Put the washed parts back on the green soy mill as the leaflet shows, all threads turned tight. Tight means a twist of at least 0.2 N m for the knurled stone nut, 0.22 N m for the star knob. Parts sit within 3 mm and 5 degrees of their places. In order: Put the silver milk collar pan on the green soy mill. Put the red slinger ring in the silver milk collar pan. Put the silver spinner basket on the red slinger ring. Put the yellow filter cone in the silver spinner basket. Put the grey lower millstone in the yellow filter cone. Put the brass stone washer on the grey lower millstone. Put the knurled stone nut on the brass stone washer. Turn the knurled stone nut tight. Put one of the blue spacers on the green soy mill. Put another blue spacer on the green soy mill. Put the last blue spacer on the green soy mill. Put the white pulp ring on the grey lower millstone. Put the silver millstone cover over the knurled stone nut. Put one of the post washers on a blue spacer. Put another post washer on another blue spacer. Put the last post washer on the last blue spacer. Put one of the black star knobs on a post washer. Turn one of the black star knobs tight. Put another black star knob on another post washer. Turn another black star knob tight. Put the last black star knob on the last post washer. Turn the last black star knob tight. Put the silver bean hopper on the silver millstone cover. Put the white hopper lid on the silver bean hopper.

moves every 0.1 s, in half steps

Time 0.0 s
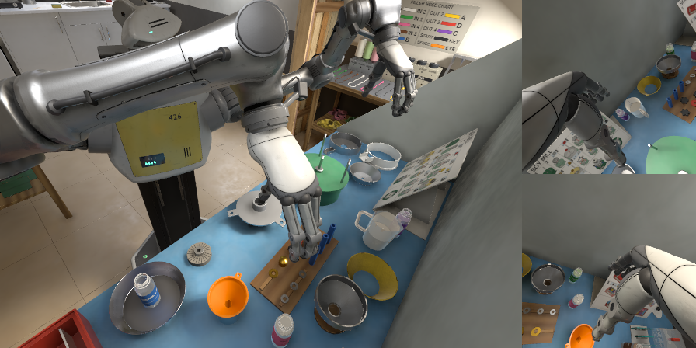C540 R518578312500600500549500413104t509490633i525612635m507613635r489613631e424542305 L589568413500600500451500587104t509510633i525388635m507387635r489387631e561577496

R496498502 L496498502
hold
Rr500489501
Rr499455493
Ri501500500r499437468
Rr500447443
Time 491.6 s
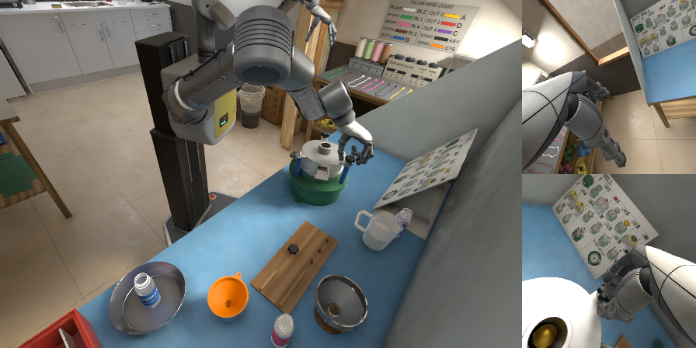C540 R586621417499600498599501489041t514522634i526579635m506579635r489543571e502530365 L577568589500600500404500530104t509510633i525388635m507387635r489387631e499578630

R496498498502414498500
R496500498502428500500e487478509
R500498498502436500500e498458538
R502494498502444498500e504488515
R500496498502450498500
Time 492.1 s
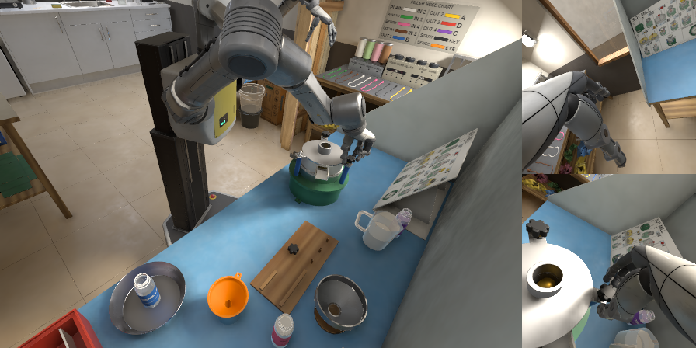C540 R586621417500600499584500554041t514522634i526579635m506579635r489543571e498527365 L577568589500600500404500530104t509510633i525388635m507387635r489387631e499578630

R496498496500452500500
R494500495500452502500
R496500498500436502500
R496498502500416500500
R496498502500400500500e562594503
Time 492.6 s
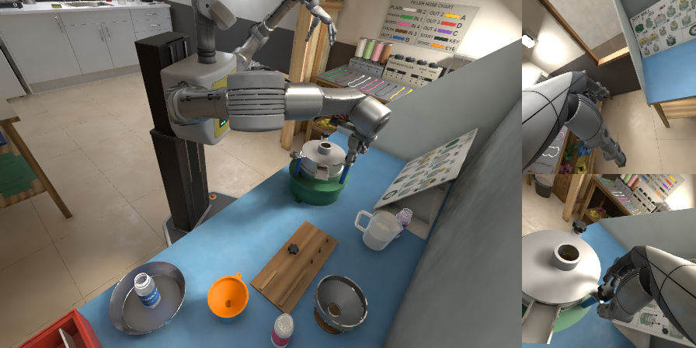C540 R586620417501600499541500591041t514522634i526579635m506579635r489543571e503550352 L577568589500600500404500530104t509510633i525388635m507387635r489387631e499578630

R498500500500392502500
R498500500502402502500e575558548
R496500500500424502500
R496500500498452502500t501503500i500497500m500497500
R496500498498478502500t501505500i500496500m500495500
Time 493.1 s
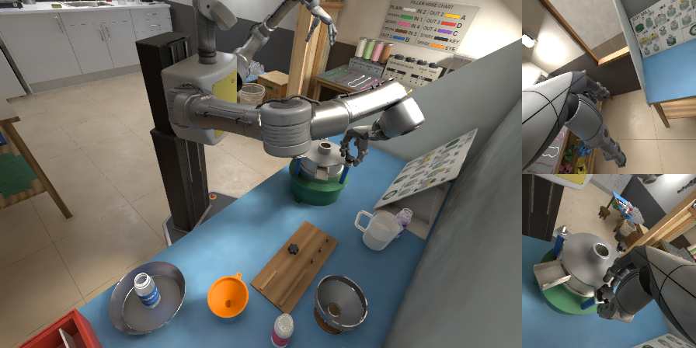C540 R586620417501600501466499594039t514523634i526578635m506578635r489543571e518563360 L578568589500600500404500530104t509510633i525388635m507387635r489387631e499578630

Ri500496500
Rt501504500i500496500m500495500
Rt501504500i500496500m500495500
Ri500496500m500495500
Rt500499500i500496500m501500500
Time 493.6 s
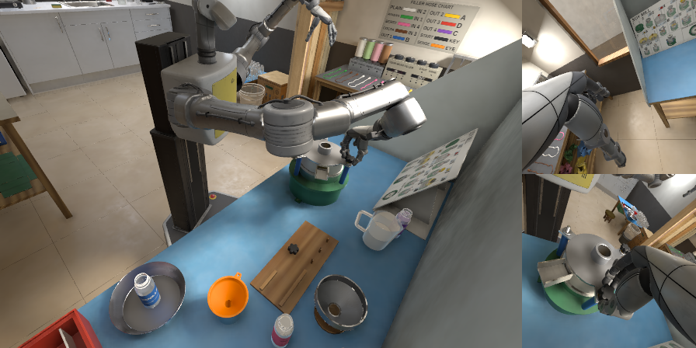C540 R586620417500600501463499593027t515528634i526571635m506572636r489543571e519564361 L577568589500600500404500530104t509510633i525388635m507387635r489387631e499578630

Ri500498500
Rt501512497i499496498m500493497r500500499
Rt502522494i499491497m499488496r500500497
R498498498500512500500t502520494
R496498498500534500500t502521493i499489497m499488495r500500497e478488480
R496498498500564498500t501521494r500500497
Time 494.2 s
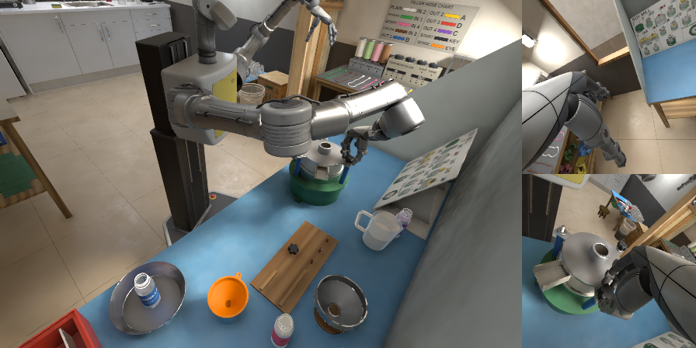C540 R586621417500600500474500597024t515531633i526570635m506571635r489543568e517562359 L578568589500600500404500530104t509510633i525388635m507387635r489387631e499578630

R498498498500590498500t502524493i498488497m500487495r500500497e438454457
R498498498500602498500t502527491i497486496m500486495r500500497
R498498496500602498500t502530489i497485495m500484494r500501497e439418487
R498500496500592498500t502529489m499484493r500501497
R498498498500574498500t502529489r500501497
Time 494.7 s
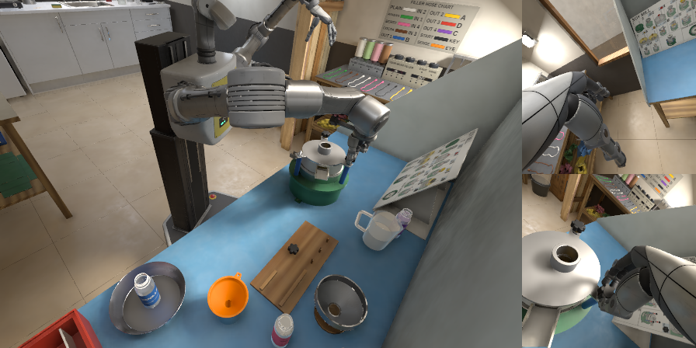C540 R586621417500600499558501582023t515531634i526570635m507571635r489544563e501544354 L577568589500600500404500529104t509510633i525388635m507387635r489387631e499578630

R498498498502560498500t502529489r500501498e483410550
R498498496500554498500t502529489e491412563
R496498496500552500500t502527490i498486495m500486494r500502499e494448542
R496500496500558500500t502528489m500485494e497510490
R496500496500568498500t502529489i498485495m500484494e506550460
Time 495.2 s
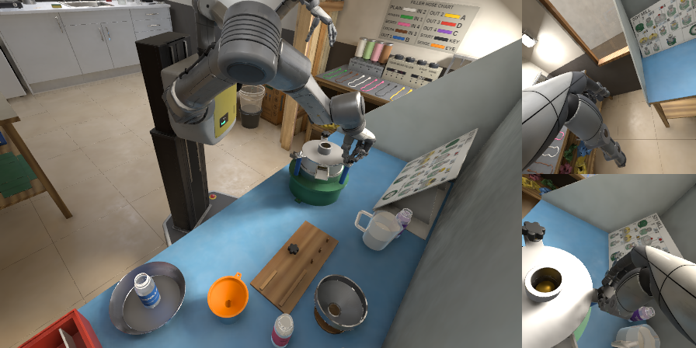C540 R586621417499600499592501540023t515531634i526570635m507571635r489546560e498529362 L578568589500600500404500530104t509510633i525388635m507387635r489387631e499578630

R496498496500574498500t502529489
R496498496500588498500t501529489m499484493
R498498496498604500500t501528489i497484495
R498498496498610500500t501528489e558478579
R498498496498610500500t501529489
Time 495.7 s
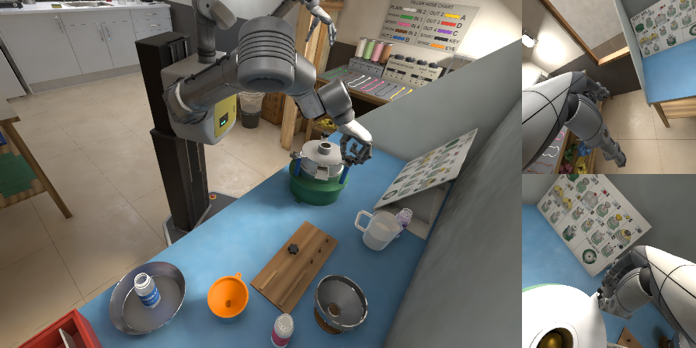C540 R586621417500600500590500456023t515531634i526570635m507571635r489547560e507532368 L577568589500600500404500529104t509510633i525388635m507387635r489387631e499578630

R496498496498610500500t501529489e559478603
R496498496498610500500t501530489i498485495m499485494
R494498495498610502500t501530489e556500599
R494498495500610502500t501530488e550504598
R494498495498610500500t501530488
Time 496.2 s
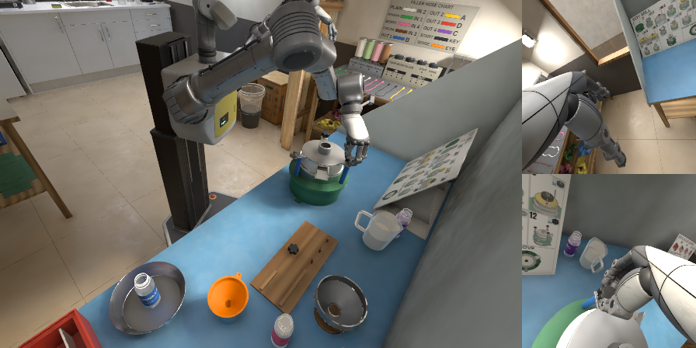C540 R586621417500600501507501400023t515530634i526569635m507570635r489547560e521529393 L578568589500600500404500530104t509510633i525388635m507387635r489387631e499577630

R494498497498608500500t501531488e542528573
R494498497500588502500t501531488i497487495e534526558
R494498497500564502500t501531488e523514551
R494498497500534500500t501531488i498487496
R494498497500512500500t501531488
